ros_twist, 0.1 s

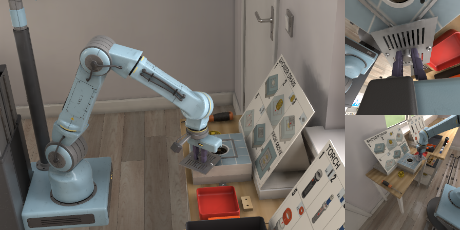R 500 -122 98, -1 8 -100, 80 -60 -5, 17. Base. Camera 404 -1583 1078, 1 87 -49, 100 -5 -5

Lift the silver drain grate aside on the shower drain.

twist: {linear: {x: -0.001, y: -0.002, z: -0.031}, angular: {x: 0.00, y: 0.00, z: 0.00}}
gripper: {position: 0.000}
cmd_vel: {linear: {x: 0.000, y: 0.000}, angular: {z: 0.00}}
